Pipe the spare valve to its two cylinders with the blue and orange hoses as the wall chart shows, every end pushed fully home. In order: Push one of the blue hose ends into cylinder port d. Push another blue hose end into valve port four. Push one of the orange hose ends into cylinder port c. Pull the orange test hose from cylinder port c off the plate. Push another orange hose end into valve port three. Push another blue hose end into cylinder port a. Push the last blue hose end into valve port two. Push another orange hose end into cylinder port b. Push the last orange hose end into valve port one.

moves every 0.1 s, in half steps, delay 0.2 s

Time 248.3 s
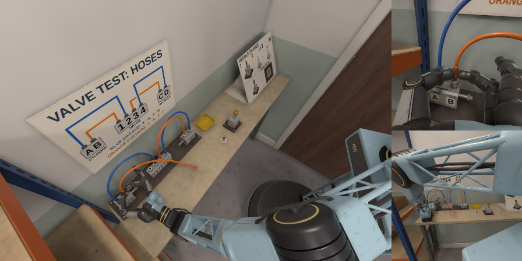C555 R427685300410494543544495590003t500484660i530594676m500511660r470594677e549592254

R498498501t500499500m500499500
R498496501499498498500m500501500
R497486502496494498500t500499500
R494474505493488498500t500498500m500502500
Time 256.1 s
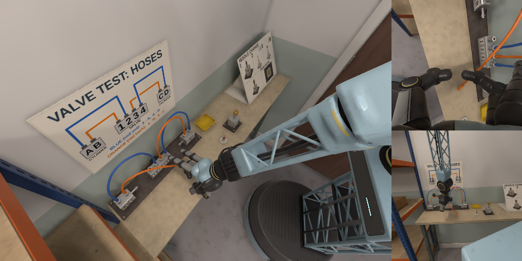C555 R496678311453587510445462574018t500478658i530624657m500520660r470625657e575513281

R528538581471516511500e468526605
R525546581471518514500e465538608
R518550576473520515500
R512550563478518514500
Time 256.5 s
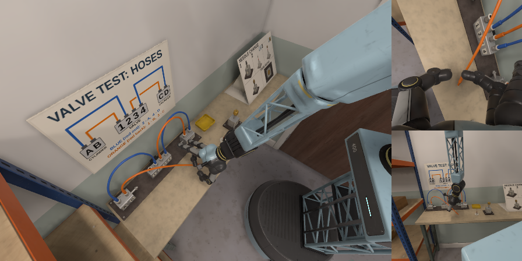C555 R501683324449586501452471583018t500478658i530624657m500520660r470625657e570515301

R503546548482514513500
R495538531489510508500
R492528516494506505500
R494514505
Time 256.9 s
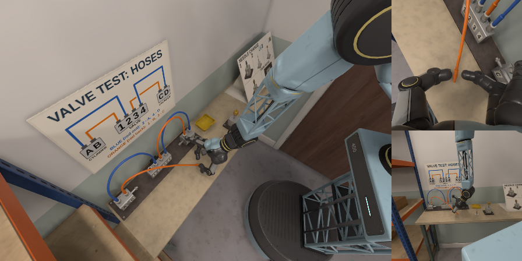C555 R503692337441581494465481592018t500478658i530624657m500520660r470625657e563524318

hold
R500500500
hold
hold
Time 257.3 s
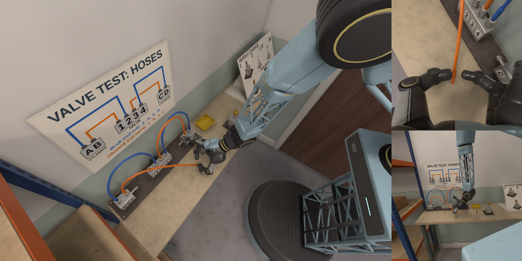C555 R502696339439579494468483593018t500478658i530624657m500520660r470625657e561529322

R504510499500508497500
R509522498502516493500
R506530498504516492500e481522457
R497532500504512495500e478526464
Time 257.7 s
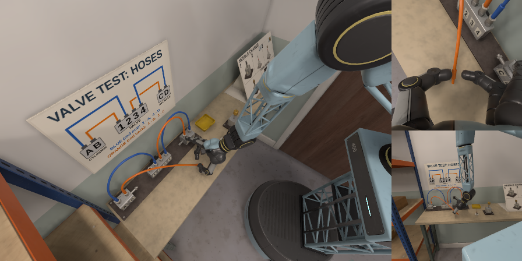C555 R502697339440580495470483594018t500478658i530624657m500520660r470625657e560529321

R490528500e481526477
R488524501502504499500
R493514500
R497504500
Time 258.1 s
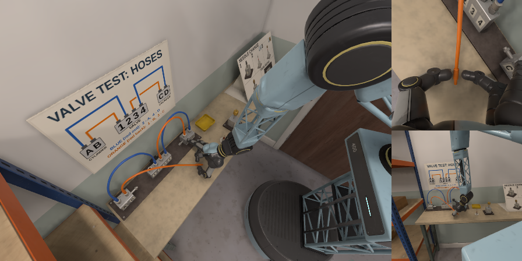C555 R502704338443582501477483596018t500478658i530624657m500520660r470625657e556534315

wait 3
Rt500502500m500497500
Rt500505500m500495500
Rm500495500
Rt500504500m500495500
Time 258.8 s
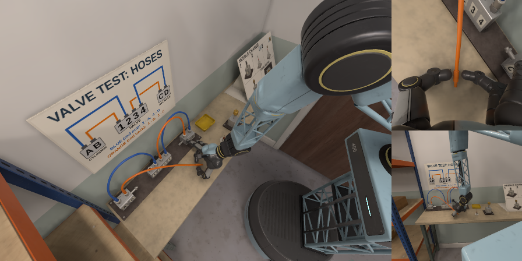C555 R501705338443582502478482596018t500478658i530624657m500519660r470625657e555535314

Rt500504500m500495500
Rt500499500m500498499
Rt500502498i500496504m500494496r500495504
Rt500504496i500493506m500490493r500493506
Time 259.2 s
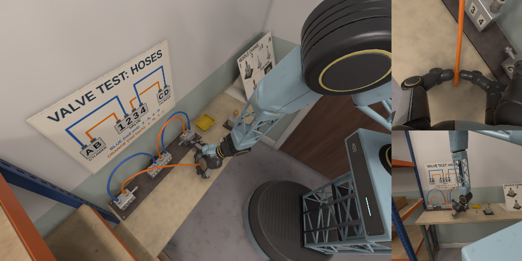C555 R501705338443582502478482596009t500483658i530624657m500515661r470625657e555535314

Rt500506496m500490494r500493506
Rt500507496i500492506m500490495r500492506
Ri500492506r500492506
Ri500492506r500492506
